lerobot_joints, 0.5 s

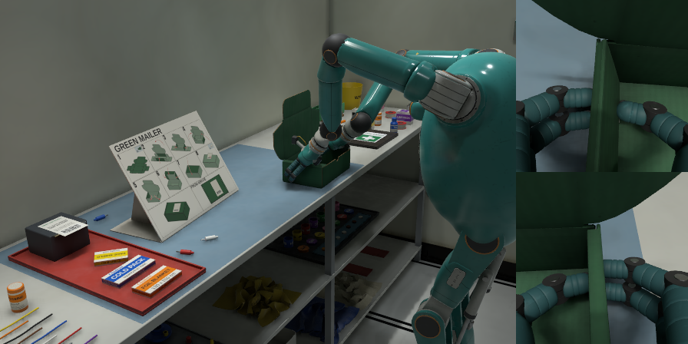R joints 93 39 -108 100 -153 66 20, 581 -103 30, 76 -7 -65, -1 -100 10, 4, tips 0 -17 129, 12 5 132, -12 4 132. L joints 120 25 -145 101 39 -36 -126, 563 124 24, 63 3 -78, 6 -100 0, 17, tips 0 21 129, 12 -13 130, -12 -14 130. Torso joints 479. Base. Camera -391 1674 709, 54 -77 -34, -82 -56 -4
{"right_j1.pos": 93.4, "right_j2.pos": 38.7, "right_j3.pos": -108.2, "right_j4.pos": 100.4, "right_j5.pos": -152.8, "right_j6.pos": 66.4, "right_j7.pos": 20.3, "right_grip.pos": 3, "right_thumb_x.pos": 0.0, "right_thumb_y.pos": -16.8, "right_thumb_z.pos": 128.8, "right_index_x.pos": 11.5, "right_index_y.pos": 4.6, "right_index_z.pos": 131.5, "right_middle_x.pos": -11.5, "right_middle_y.pos": 3.6, "right_middle_z.pos": 131.8, "left_j1.pos": 120.3, "left_j2.pos": 25.2, "left_j3.pos": -145.1, "left_j4.pos": 101.4, "left_j5.pos": 38.6, "left_j6.pos": -35.7, "left_j7.pos": -125.5, "left_grip.pos": 14, "left_thumb_x.pos": 0.0, "left_thumb_y.pos": 21.1, "left_thumb_z.pos": 129.3, "left_index_x.pos": 11.5, "left_index_y.pos": -13.3, "left_index_z.pos": 129.5, "left_middle_x.pos": -11.5, "left_middle_y.pos": -13.8, "left_middle_z.pos": 129.8, "t1.pos": 479.1, "forward.pos": 0.0, "left.pos": 0.0, "turn_left.pos": 0.0}

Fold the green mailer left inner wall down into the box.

{"right_j1.pos": 92.7, "right_j2.pos": 38.1, "right_j3.pos": -108.9, "right_j4.pos": 100.1, "right_j5.pos": -154.1, "right_j6.pos": 67.1, "right_j7.pos": 20.6, "right_grip.pos": 0, "right_thumb_x.pos": 0.0, "right_thumb_y.pos": -1.5, "right_thumb_z.pos": 118.7, "right_index_x.pos": 11.5, "right_index_y.pos": -10.3, "right_index_z.pos": 121.2, "right_middle_x.pos": -11.5, "right_middle_y.pos": -12.4, "right_middle_z.pos": 121.0, "left_j1.pos": 120.1, "left_j2.pos": 25.2, "left_j3.pos": -144.5, "left_j4.pos": 101.2, "left_j5.pos": 39.6, "left_j6.pos": -35.9, "left_j7.pos": -126.8, "left_grip.pos": 1, "left_thumb_x.pos": 0.0, "left_thumb_y.pos": 12.2, "left_thumb_z.pos": 124.2, "left_index_x.pos": 11.5, "left_index_y.pos": -5.3, "left_index_z.pos": 125.9, "left_middle_x.pos": -11.5, "left_middle_y.pos": -5.3, "left_middle_z.pos": 125.6, "t1.pos": 478.8, "forward.pos": 0.0, "left.pos": 0.0, "turn_left.pos": 0.0}
